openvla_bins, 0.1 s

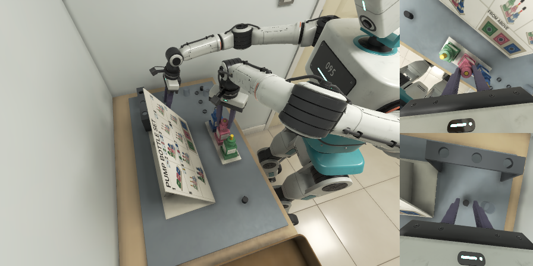R -168 -150 975, -24 63 74, -29 -77 57, 42. L 101 -41 786, 1 59 81, -88 -38 29, 37. Base. Camera 754, -1 -59 -81

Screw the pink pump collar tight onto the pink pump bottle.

128 128 128 128 128 128 83 128 130 131 128 128 128 60 128 128 128
